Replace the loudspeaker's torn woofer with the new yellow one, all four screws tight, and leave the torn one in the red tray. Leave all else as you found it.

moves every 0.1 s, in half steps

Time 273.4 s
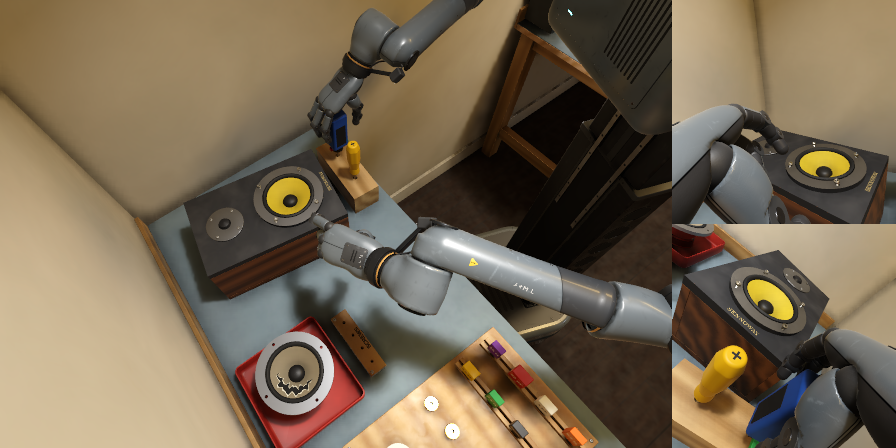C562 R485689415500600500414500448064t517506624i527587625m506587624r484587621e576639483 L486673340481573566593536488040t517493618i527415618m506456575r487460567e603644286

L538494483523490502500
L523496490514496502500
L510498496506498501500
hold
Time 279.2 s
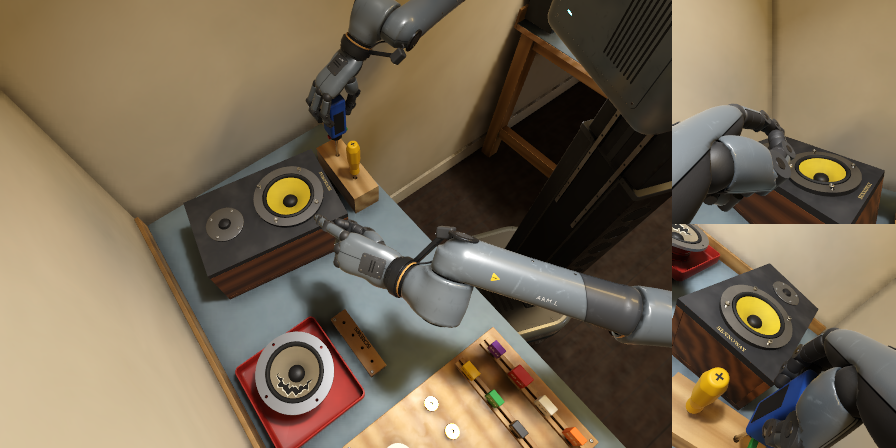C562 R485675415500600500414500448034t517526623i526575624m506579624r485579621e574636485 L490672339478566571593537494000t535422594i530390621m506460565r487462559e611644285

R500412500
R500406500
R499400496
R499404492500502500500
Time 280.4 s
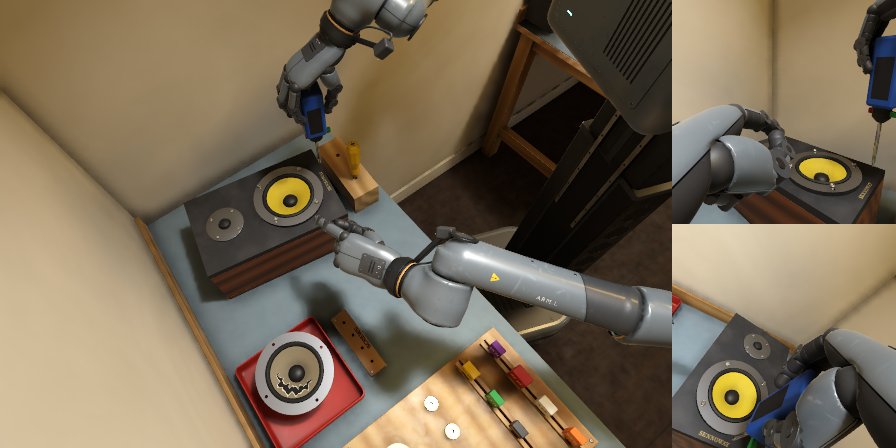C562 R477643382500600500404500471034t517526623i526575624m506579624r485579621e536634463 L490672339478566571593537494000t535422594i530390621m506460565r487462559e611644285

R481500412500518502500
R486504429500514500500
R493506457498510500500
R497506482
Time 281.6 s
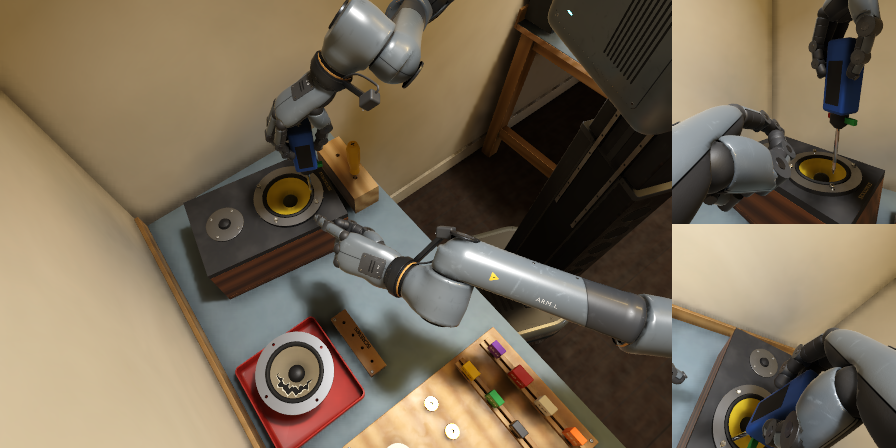C562 R473645366500600500402500482034t517526623i526575624m506579624r485579621e529634447 L490672339478566571593537494000t535422594i530390621m506460565r487462559e609639278

Le469436438
Le467440451
L500498500e469446463
L500498500e475458474
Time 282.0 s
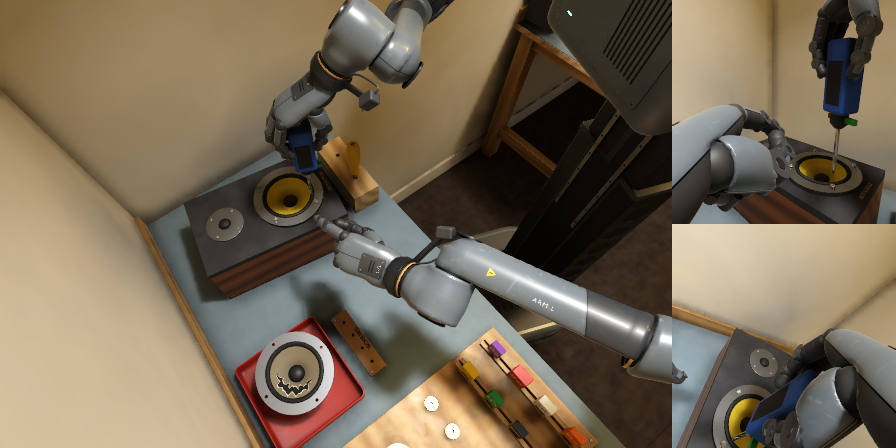C562 R473645366500600500402500482034t517526623i526575624m506579624r485579621e529634447 L490672339478566571593537494000t535422594i530390621m506460565r487462559e602626267

Le483472485
hold
hold
hold
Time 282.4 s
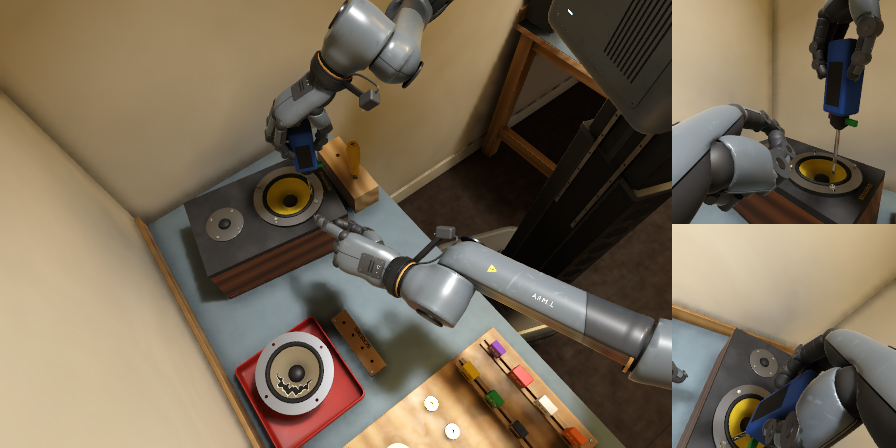C562 R473645366500600500402500482034t517526623i526575624m506579624r485579621e529633448 L490672339478566571593537494000t535422594i530390621m506460565r487462559e600622266

hold
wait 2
Le498504502
Le499508504
Le501512506
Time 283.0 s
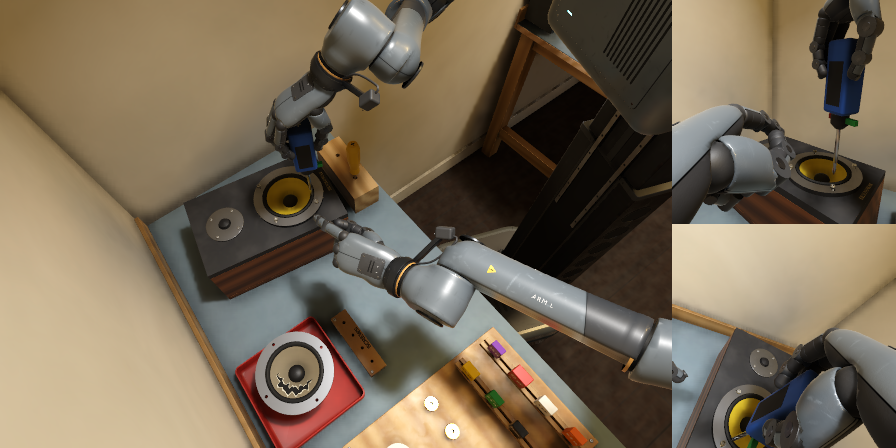C562 R473645366500600500402500482034t517526623i526575624m506579624r485579621e529634448 L490672339478566571593537494000t535422594i530390621m506460565r487462559e600623266

L502498500500500502500e499512508
L505498503500498502500e506518513
L519498517500492498500e526530520
L536498532497484496500e548546532
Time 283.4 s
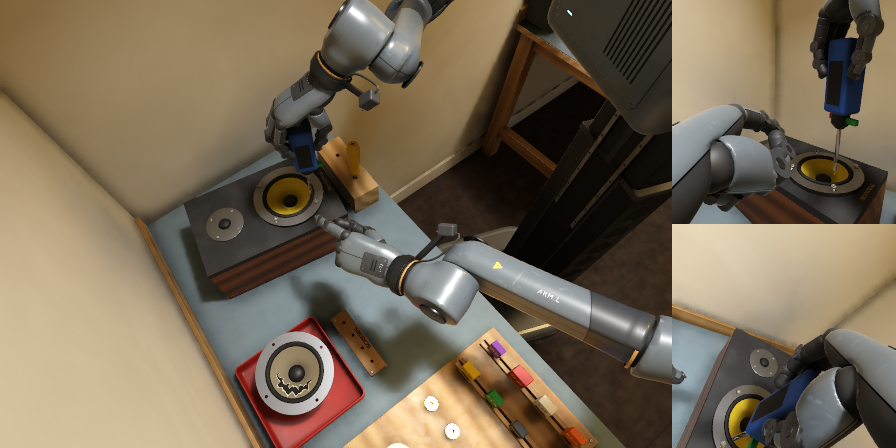C562 R473645366500600500402500482034t517526623i526575624m506579624r485579621e529634447 L491672339476567570593537497000t535422594i530390621m506460565r487462559e603626267

L559496561495474497500e581574561
L576496588491464495500e610602599
L574494599489456498500e615612637
L547488587489458498500
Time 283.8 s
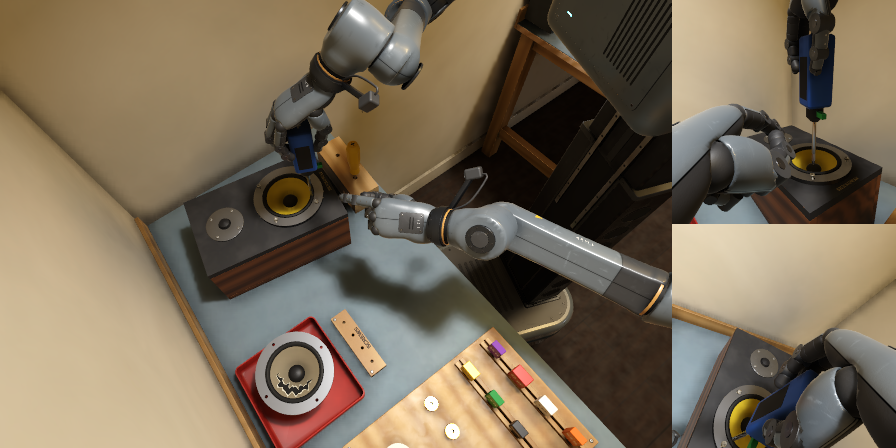C562 R473645366500600500402500482034t517526623i526575624m506579624r485579621e529634447 L503671355462572559592534518000t535422594i530390621m506460565r487462559e621643285

L522494583491464495500
L506498580491466495500
L493498576491466495500e506534641
L484496570493468497500e477520603
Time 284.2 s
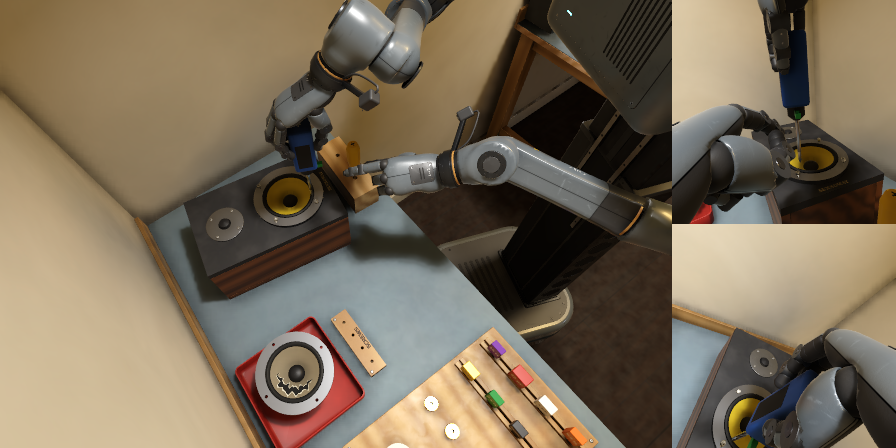C562 R473645366500600500402500482034t517526623i526575624m506579624r485579621e529634447 L504671369452576544587533538000t535422594i530390621m506460565r487462559e628655318

L473494553494474499500e453514557
L465494532496482499500e441510522
L466496512498492498500e444506491
L471498499e453502474
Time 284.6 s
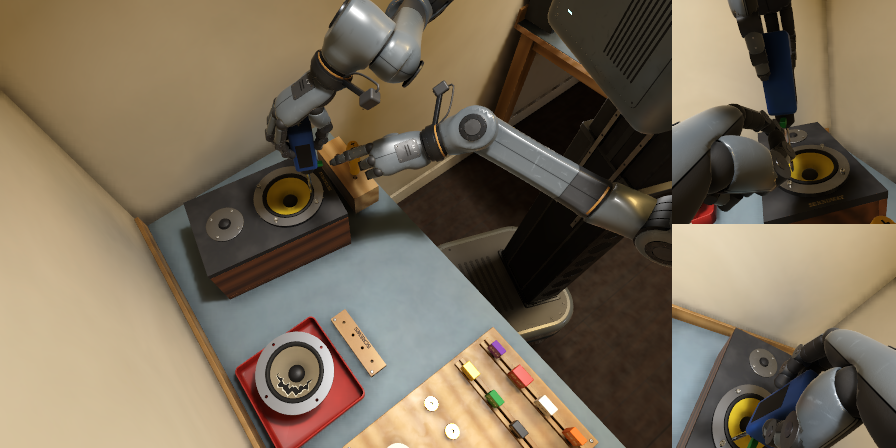C562 R473645366500600500402500482034t517526623i526575624m506579624r485579621e529634447 L496670377448578534581533549000t535422594i530390621m506460565r487462559e617657325

L474500492e461500472
R502498500 L479500494e468500477
L483498497e473498482
L487498498e479498483
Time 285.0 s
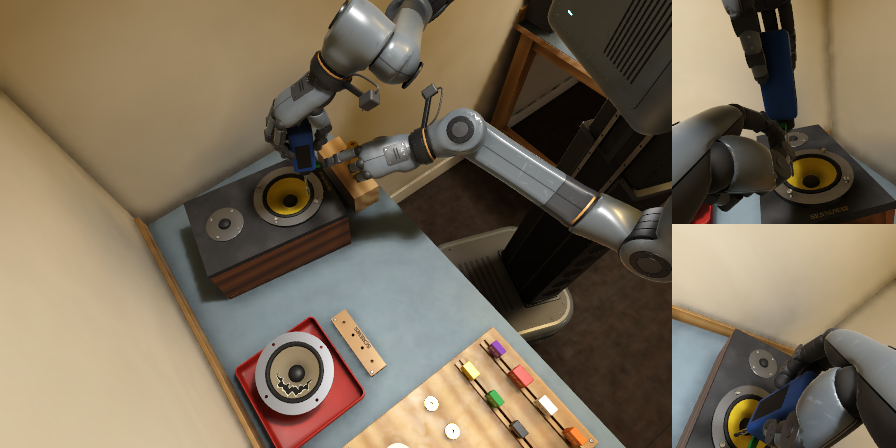C562 R473645366499600500402499482034t517526623i526575624m506579624r485579621e529634448 L492670376448578534581533548000t535422594i529392621m506460565r487462559e609657320

L500498500e487498482
L514500502e501498482
L536500506e522498488
L551500503500502502500e548500496
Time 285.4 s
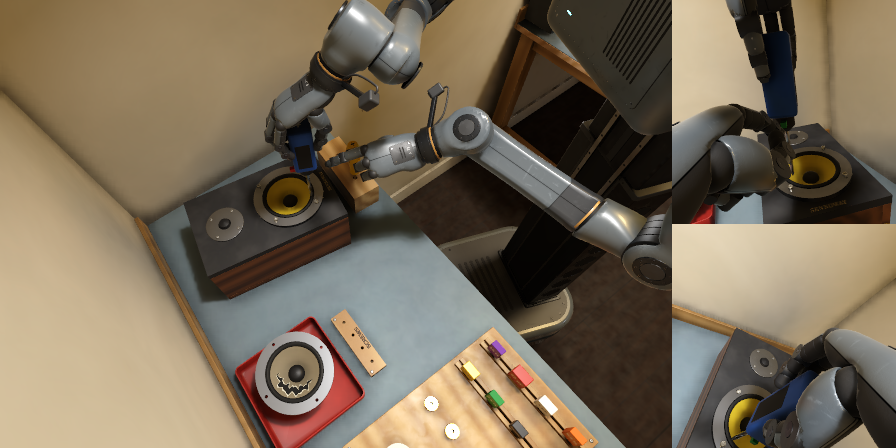C562 R473645366500600500402500482034t517526623i526575624m506579624r485579621e529634448 L497670377448578535581533548000t535422594i530390621m506460565r487462559e609656316

L552500485502512502500e556494474
L538502463504520501500e546484437
L516506440504526501500e521474409
L493510424500532500500e498462391
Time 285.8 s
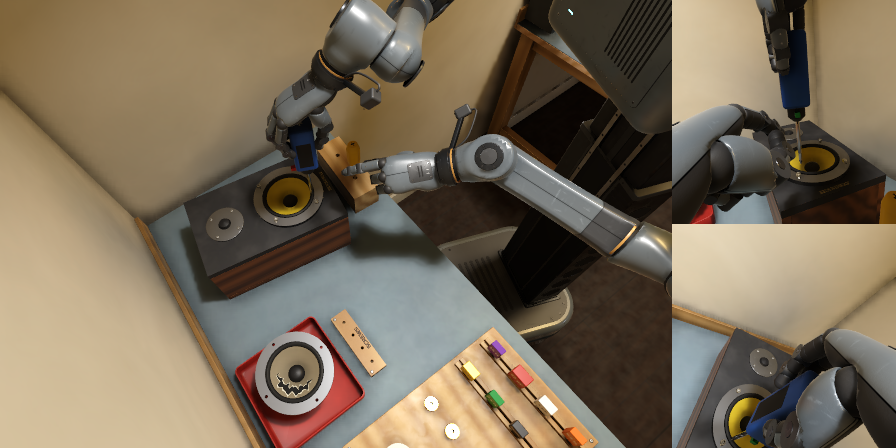C562 R473645366500600500402500482034t517526623i526575624m506579624r485579621e529634448 L504671370452577543586533538000t535422594i530390621m506460565r487462559e619653304

L469510414495532497500e468450384
L454512408491530495500e446438384
L448514409489528494500e435426391
L451512415487526494500e435418406
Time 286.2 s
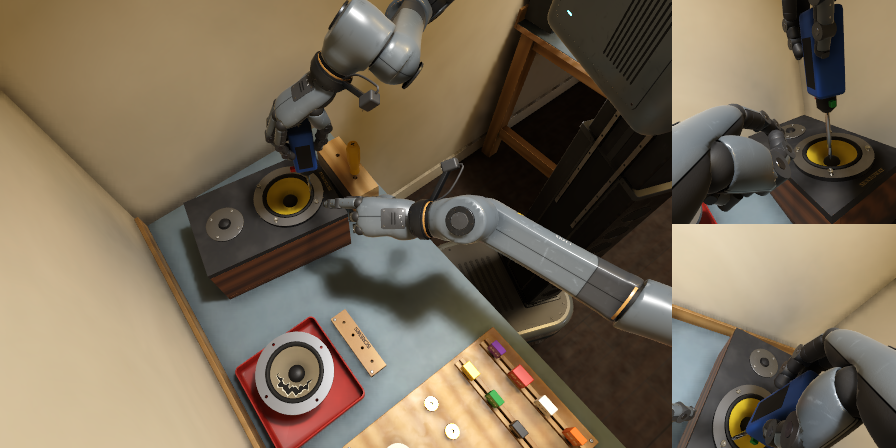C562 R473645366500600500402500482034t517526623i526575624m506579624r485579621e529634448 L494674349467581548594531512000t535422594i530390621m506460565r487462559e608640280

L460508430489522496500e445426430
L473506450493514497500e462446456
L487502474498506498500e480472479
hold
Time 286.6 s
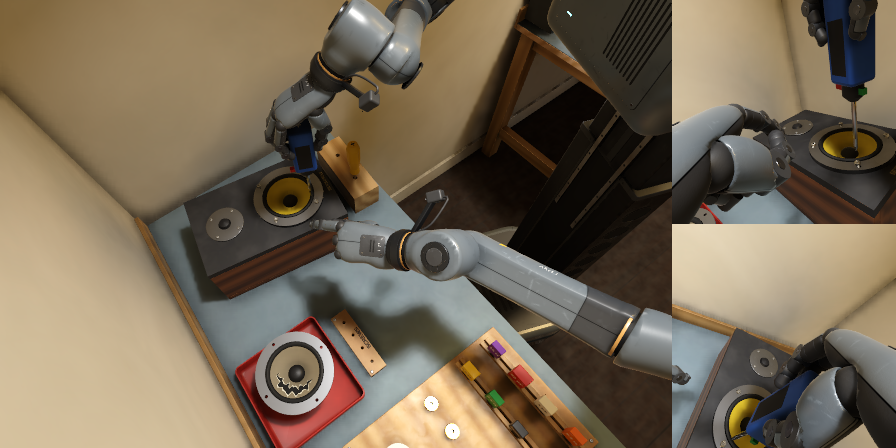C562 R473645366500600500402500482034t517526623i526575624m506579624r485579621e529634448 L489676339473584547595530502000t535422594i530390621m506460565r487462559e600628269

Rt504528490m500490498r500495499 L502500502
hold
hold
hold
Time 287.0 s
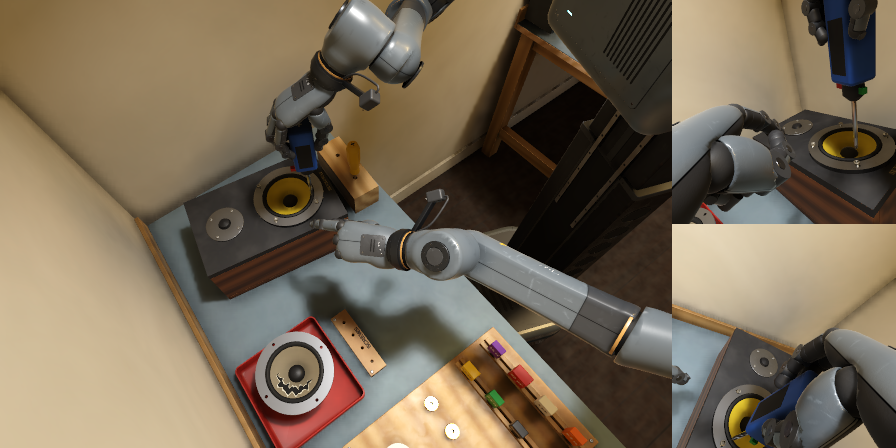C562 R473645366500600500402500482034t518526623i526575624m506579624r485578620e529634448 L489676340473584547595530502000t535422594i530390621m506460565r487462559e600628269

R504504497
R508510497
R510516496
R508520497
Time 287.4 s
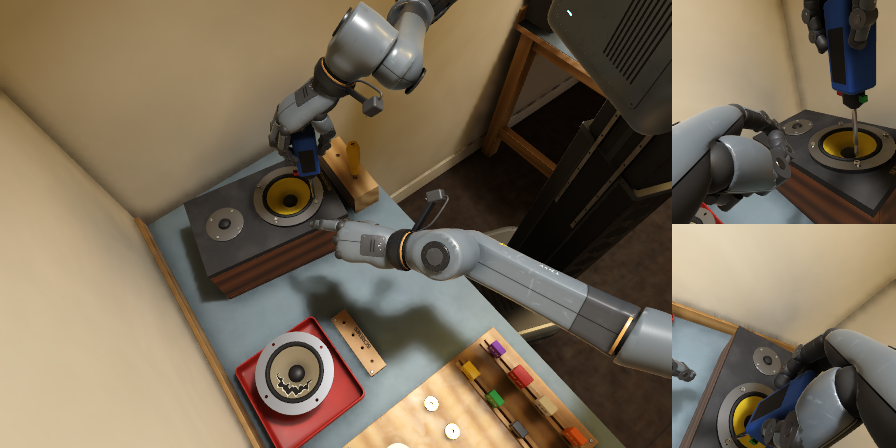C562 R474648365500600500402500482034t518526623i526575624m506579624r485578620e530635448 L489676340473584547595530502000t535422594i530390621m506460565r487462559e600628269

R504520499
R500516500
R500522502502500500500
R501528504
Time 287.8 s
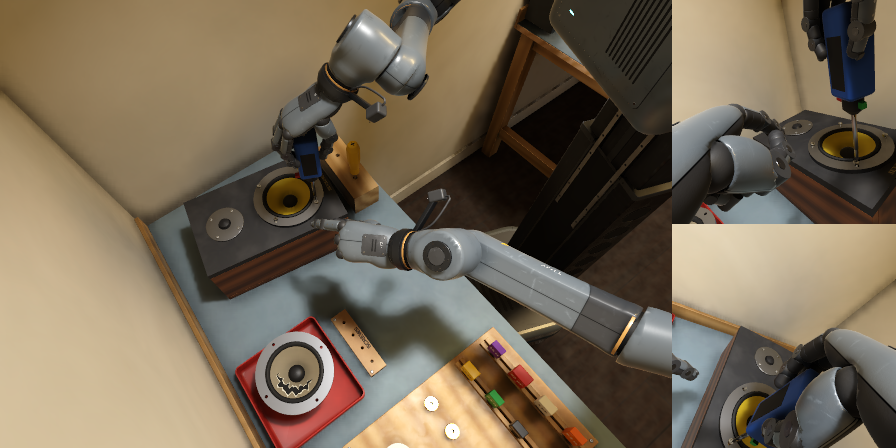C562 R475649365498600499402498482034t518526623i526575624m506579624r485578620e531635448 L490676340472584547595530502000t535422594i530390621m506460565r487462559e600628270

R499530504
hold
R495530505
hold
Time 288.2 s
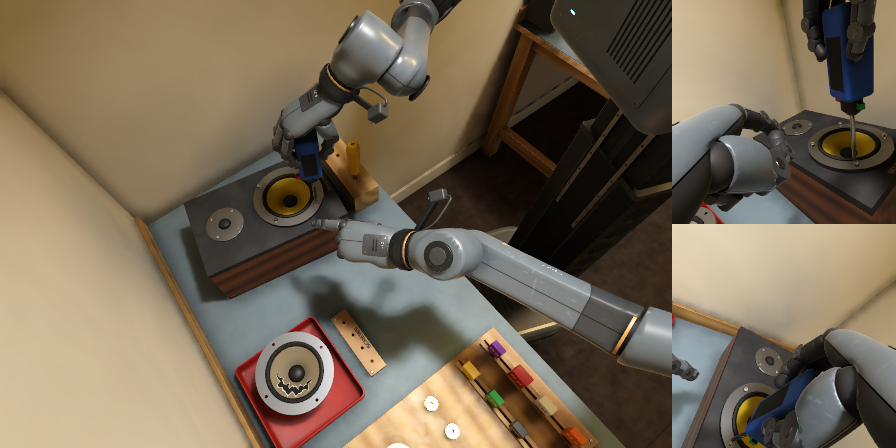C562 R475649365498600499402498482034t518526623i526575624m506579624r485578620e531636448 L490676340472584547595530502000t535422594i530390621m506460565r487462559e600628270

hold
hold
hold
hold
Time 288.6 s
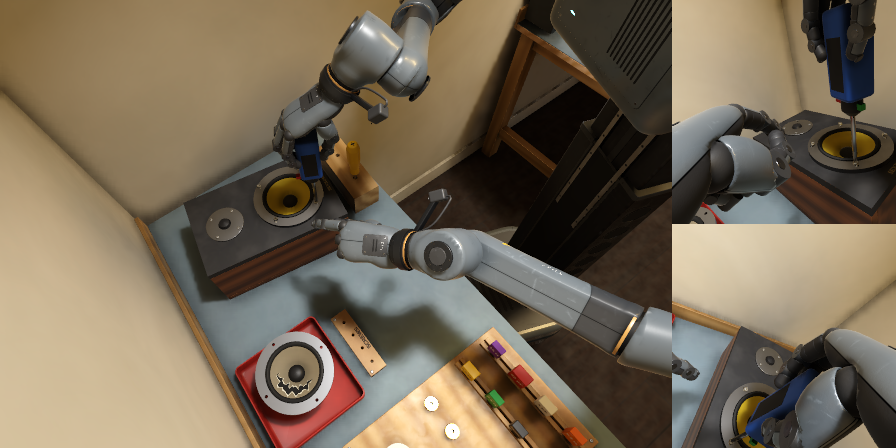C562 R475650365498600499402498482034t519526623i526575624m506578624r485578620e531636448 L490676340472584547595530502000t535422594i530390621m506460565r487462559e600628270

hold
hold
hold
hold
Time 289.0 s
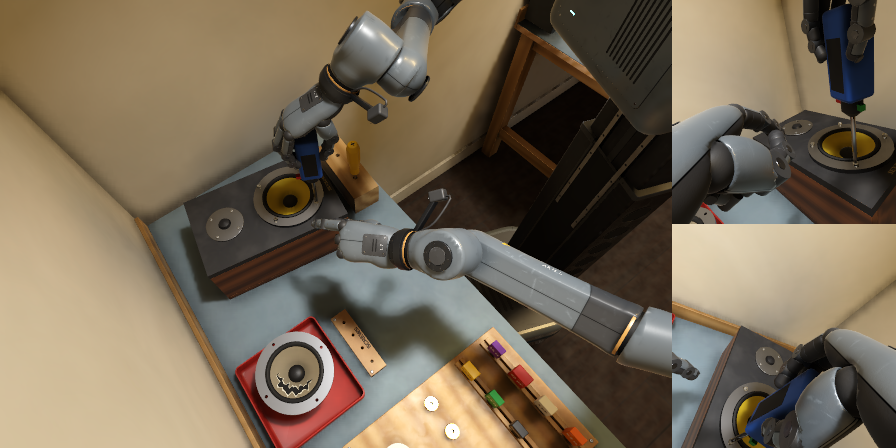C562 R475650365498600499402498482034t519526623i526575624m506578624r485578620e531636448 L490676340472584547595530502000t535422594i530390621m506460565r487462559e600628270

hold
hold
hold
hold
